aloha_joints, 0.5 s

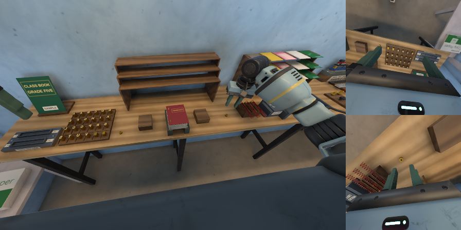R joints 78 48 -47 84 68 -102 46, 549 -378 951, 4 3 -100, 35 93 4, 32. L joints 132 70 -83 114 -71 112 -132, 384 368 1172, 0 0 -100, 0 100 0, 110. Torso joints 459. Base. Head -8 49. Camera 158 -11 1373, 65 -9 -76, -14 -99 0
[2.304, 1.228, -1.442, 1.982, -1.239, 1.962, -2.311, 1.00, 1.370, 0.846, -0.823, 1.469, 1.190, -1.784, 0.801, 0.30, 0.459, 0.000, 0.000, 0.000, -0.141, 0.857]

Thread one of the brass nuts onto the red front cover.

[2.304, 1.229, -1.442, 1.982, -1.238, 1.962, -2.311, 1.00, 1.307, 0.809, -0.867, 1.377, 1.127, -1.710, 0.729, 0.30, 0.459, 0.000, 0.000, 0.000, -0.141, 0.856]
